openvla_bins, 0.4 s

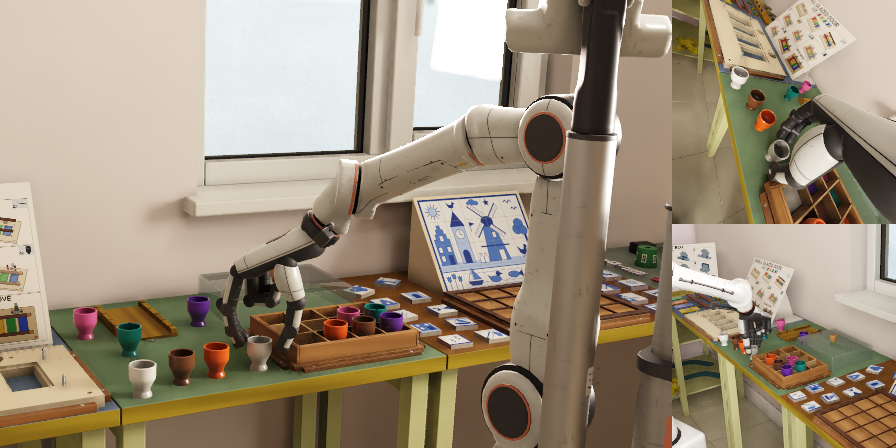R -121 183 1657, -7 97 23, -96 -13 25, 50, tips 21 30 177, 33 100 178, 9 102 178, -14 57 94, -31 55 84. Base. Camera 1382, 4 -97 -22

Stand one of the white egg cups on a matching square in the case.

128 130 129 128 128 128 66 128 132 128 128 121 128 128 123 128 128 128 128 128 128 128 128 128 128
